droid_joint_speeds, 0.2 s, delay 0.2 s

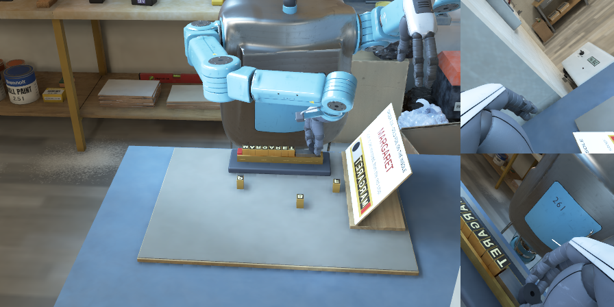R joints 108 -1 -88 63 127 -110 -111, 447 13 72, -1 0 -100, -100 -5 1, 22, tips 15 27 124, 24 65 126, 6 64 125. L joints 142 21 -92 60 92 -89 40, 627 149 347, 0 0 -100, -100 0 0, 96, tips 15 12 123, 21 -106 124, 4 -106 125. Torso joints 187. Camera 1634 -278 816, -84 6 -53, 9 100 -3

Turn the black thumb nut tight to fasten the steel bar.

[-0.03, 0.13, 0.04, 0.12, 0.05, 0.19, 0.34, 0.95, 0.005, 0.032, -0.006, 0.000, -0.012, 0.000, 0.002, -0.010, -0.001, 0.00, 0.00, 0.00, 0.00, 0.00, 0.00, 0.00, 0.00, 0.000, 0.000, 0.000, 0.000, 0.000, 0.000, 0.000, 0.000, 0.000, 0.000]
